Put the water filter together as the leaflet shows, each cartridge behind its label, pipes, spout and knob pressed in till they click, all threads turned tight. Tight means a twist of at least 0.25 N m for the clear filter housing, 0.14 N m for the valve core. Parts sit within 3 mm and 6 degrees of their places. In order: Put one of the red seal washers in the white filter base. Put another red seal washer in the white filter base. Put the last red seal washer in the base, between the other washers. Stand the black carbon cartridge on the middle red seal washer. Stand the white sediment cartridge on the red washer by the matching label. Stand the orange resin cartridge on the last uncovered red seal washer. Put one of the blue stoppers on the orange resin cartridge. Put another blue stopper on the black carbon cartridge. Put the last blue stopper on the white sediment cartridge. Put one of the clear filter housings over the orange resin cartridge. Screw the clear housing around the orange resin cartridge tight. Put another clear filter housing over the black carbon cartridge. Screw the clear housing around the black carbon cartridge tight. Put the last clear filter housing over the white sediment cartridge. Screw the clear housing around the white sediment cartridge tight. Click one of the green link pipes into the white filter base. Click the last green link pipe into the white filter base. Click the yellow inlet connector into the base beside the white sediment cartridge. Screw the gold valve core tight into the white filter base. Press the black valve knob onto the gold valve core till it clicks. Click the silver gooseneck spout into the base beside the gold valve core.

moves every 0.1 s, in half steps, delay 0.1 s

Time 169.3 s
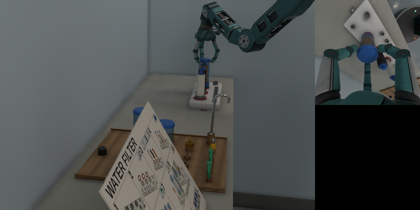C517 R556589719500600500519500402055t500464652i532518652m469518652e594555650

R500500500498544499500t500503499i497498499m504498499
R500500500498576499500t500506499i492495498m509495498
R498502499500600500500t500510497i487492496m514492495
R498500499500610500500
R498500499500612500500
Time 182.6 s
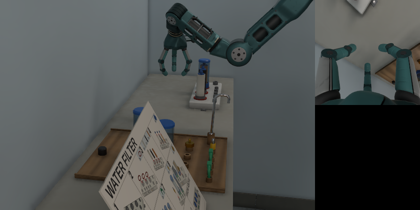C517 R516586641500600503503503400063t500460652i534520652m465520652e573560610

R457500379497460500500
R459500380497460500500
R462502380497460500500
R462502380497462500500
R462500380497462500500
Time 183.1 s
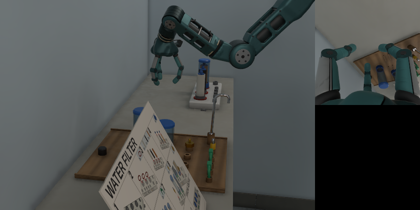C517 R504586608500600502539502408063t500460652i534520652m465520652e570558595

R460500379497462500500
R460500379497462500500
R462500380497460500500
R462498383499460502500
R464500393499464502500
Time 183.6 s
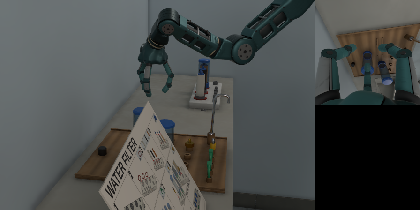C517 R494586576501600501569500428063t500460652i534520652m465520652e565551580

R468504406497470500500
R476510431497478500500
R483514455499484502500
R492512478
R498508493
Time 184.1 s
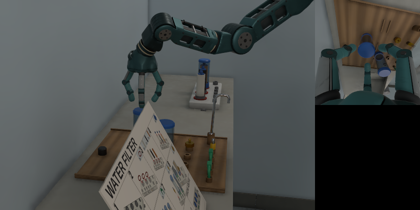C517 R487588554501600501585500448063t500460652i534520652m465520652e561541570

hold
R500502503
hold
hold
hold
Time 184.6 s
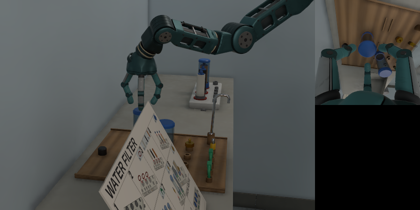C517 R486589553500600500586500448063t500460652i534520652m465520652e561541570

R500500500
R500506500
R500518500
R502526501
R502530501
R500524500t500505500i496498500m504497500
R500516500
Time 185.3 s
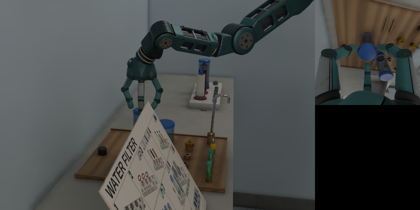C517 R486594553500600500586500448063t500460652i534520652m465520652e562541570

Rt500505500i496498500m504497500
R500502500t500505500i496498500m504497500
Ri496498500m504497500
Rt500501500i499500500m501499500
Rt500510497i487492496m514492495
Rt500520492i475485488m526485487
Rt500527488i467481482m533481481
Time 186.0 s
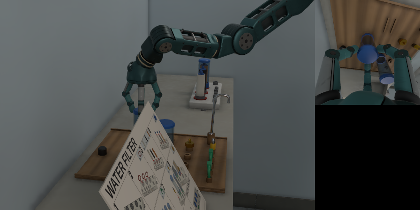C517 R486596553500600500586500448050t500467652i529517652m471517652e562542570

hold
R500498500m531482483
R500490500e500490500
R500474500e500476500
R500460500e500464500
R500448500e500458500
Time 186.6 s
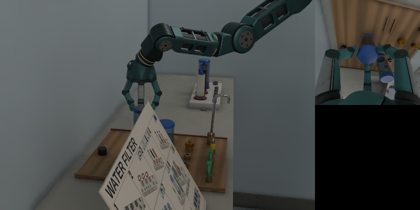C517 R486594553500600500586500448049t500468652i529517652m472516652e562539570

R502450501e500458500
R500454500e500458500
R502462501e500460500
R500460500e500458500
R500458500e500458500
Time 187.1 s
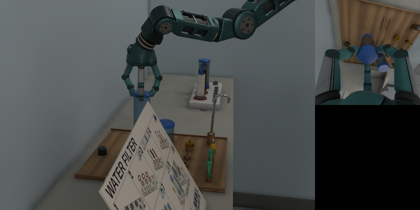C517 R486581553500600500586500448049t500468652i529517652m472516652e562528570

R500460500e500460500
R501472498e500462500
Re502478501
R500498500
hold
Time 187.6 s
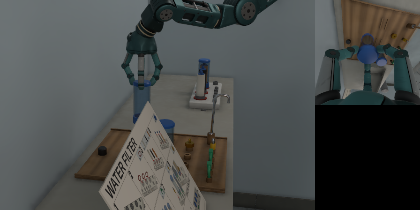C517 R486573552500600500586500448049t500468652i529517652m472516652e562519570

hold
hold
R507496514
R514492527500502500500
R521490546500506500500
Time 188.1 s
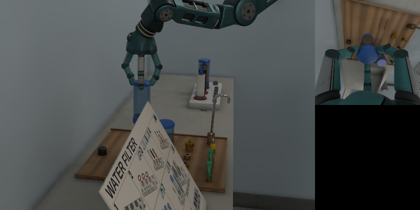C517 R487573553500600500586500448049t500468652i529517652m472516652e562520571

R529488565500510500500
R538488586498512499500
R545484599498514499500
R550482609501516498500
R552482613501516498500
